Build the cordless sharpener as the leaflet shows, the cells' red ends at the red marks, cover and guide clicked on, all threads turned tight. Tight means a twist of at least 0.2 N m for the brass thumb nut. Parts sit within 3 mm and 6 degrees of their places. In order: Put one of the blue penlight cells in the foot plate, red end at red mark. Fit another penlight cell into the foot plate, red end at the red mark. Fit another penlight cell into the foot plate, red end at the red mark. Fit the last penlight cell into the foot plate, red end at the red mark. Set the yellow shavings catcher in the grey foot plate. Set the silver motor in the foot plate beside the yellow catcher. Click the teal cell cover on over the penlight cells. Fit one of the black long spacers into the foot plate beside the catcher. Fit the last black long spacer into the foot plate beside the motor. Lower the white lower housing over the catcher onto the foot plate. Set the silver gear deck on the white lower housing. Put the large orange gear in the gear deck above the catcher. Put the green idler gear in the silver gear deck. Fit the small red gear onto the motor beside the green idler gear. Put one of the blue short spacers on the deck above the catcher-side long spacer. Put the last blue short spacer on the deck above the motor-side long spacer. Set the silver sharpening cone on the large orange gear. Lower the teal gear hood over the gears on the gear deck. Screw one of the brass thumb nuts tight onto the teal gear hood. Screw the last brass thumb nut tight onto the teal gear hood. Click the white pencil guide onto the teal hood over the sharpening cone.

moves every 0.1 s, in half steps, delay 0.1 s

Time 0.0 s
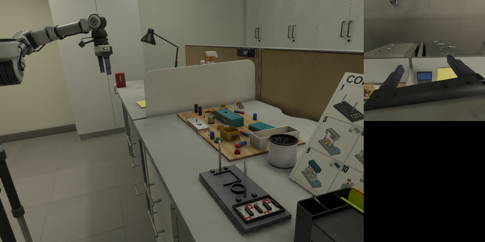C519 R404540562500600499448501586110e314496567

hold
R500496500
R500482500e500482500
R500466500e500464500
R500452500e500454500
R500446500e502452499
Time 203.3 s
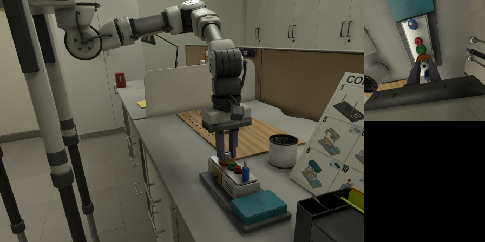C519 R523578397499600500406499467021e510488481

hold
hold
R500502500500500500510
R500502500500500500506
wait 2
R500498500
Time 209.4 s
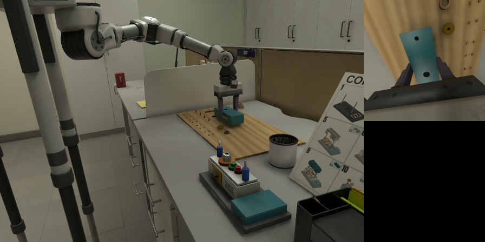C519 R543582511500600500406500466058e463489540

R492402436
R485416404
R481438382
R482466373
R481486371
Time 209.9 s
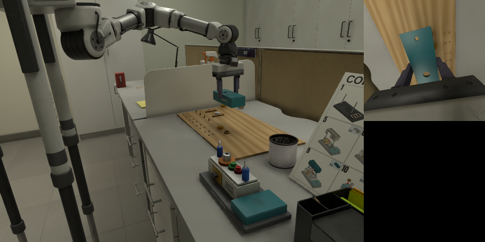C519 R540561489500600500406500466058e467477535

R479498372
R481500371
R480500369
R480500369
R481500371
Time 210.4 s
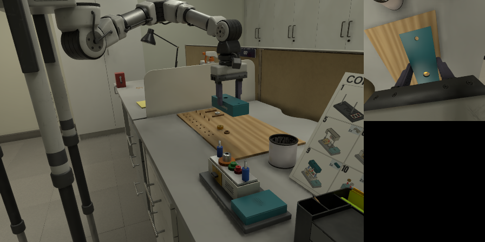C519 R534560454499600500406499466058e484475521

R481498371
R481498371
R479500372
R479500372
R479500372
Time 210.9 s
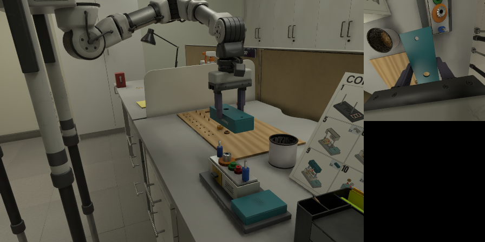C519 R529560420499600501406499466058e500476498

R482498379
R484500392
R488504422
R493512453
R498530479
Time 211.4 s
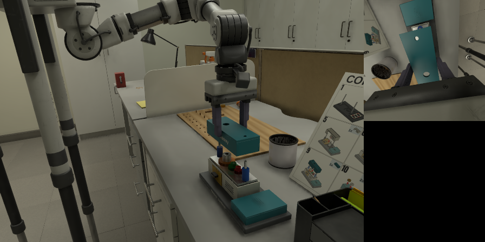C519 R525561393499600501406500466058e508478478

R499544494
R500540500
R500526500
R500512500
R500504500
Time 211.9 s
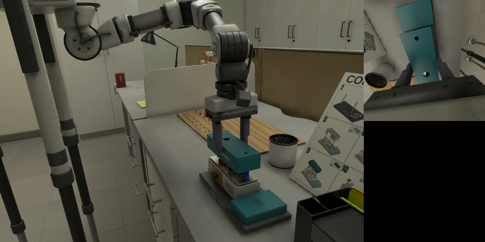C519 R525569391499600500406499466058e510483476

hold
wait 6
R501500502
R501504502
R501508502
R500508500
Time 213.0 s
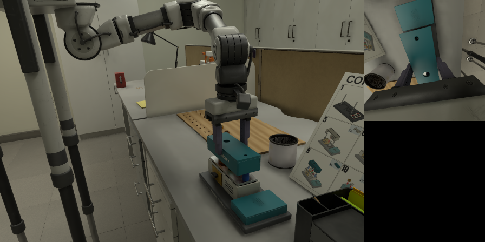C519 R525571392499600500406499466058e510483476

R500508500
R500508500
R500508500
R500508500
R500508500
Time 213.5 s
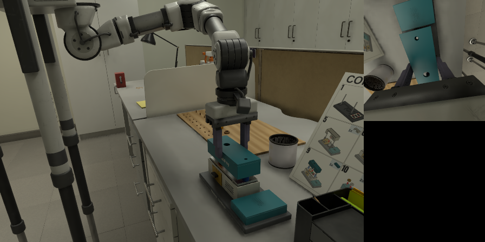C519 R525573392499600500406500466058e510484476

R500508500
R499508498
R500508500
R500508500
R500508500
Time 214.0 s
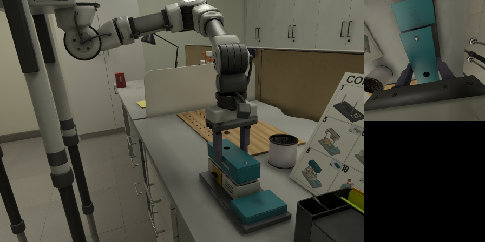C519 R525575392499600500406499466058e510486476

R500508500
R501508502
R500506500
hold
R500500500
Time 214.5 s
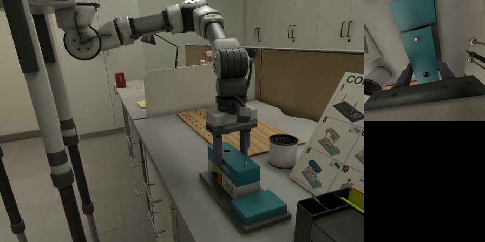C519 R525577392499600500406499466058e511487475

hold
hold
R500502500500500500510
R500502500500502500506
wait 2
R500500500
hold
R500494500
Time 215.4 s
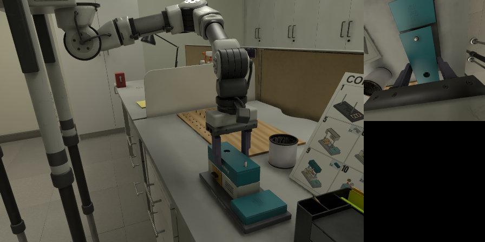C519 R525577392499600500406499467064e511487475

R500484500
R500468500
R501450502
R501452513500498500500
R501472532500496500500
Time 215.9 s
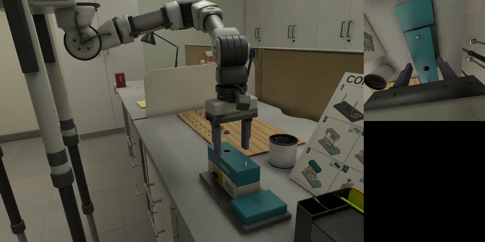C519 R525568393500600500406500467064e509482478

R504490564500492500500
R506498595500490500500
R509500616500488500476
R509500627500488500500
R508500629501488502500e443480599
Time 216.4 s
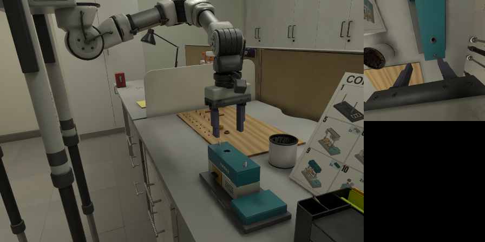C519 R527567418500600500409500458064e501478499

R508500629501488502500
R508500629500486500500
R509500631500486500500
R508504629501488502500
R508514629501488502500
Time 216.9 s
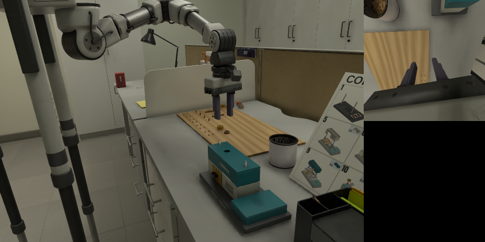C519 R529567452499600499415499448040e482475523

R510534629500486500500
R510558629502486499500
R507574621502488499500
R508578608500490500500
R505564581500492500500
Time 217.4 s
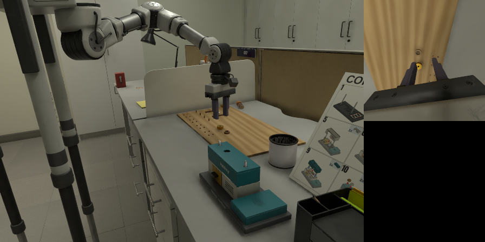C519 R531582485499600499421499438040e468483536

R503538547
R502516519502498499500
R501506506
hold
R500500500
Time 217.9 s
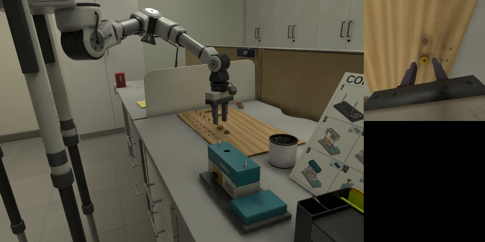C519 R532588491499600500423499436040e466486538

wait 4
R500504500
R500510500
R502520499
R502526499
R500522500
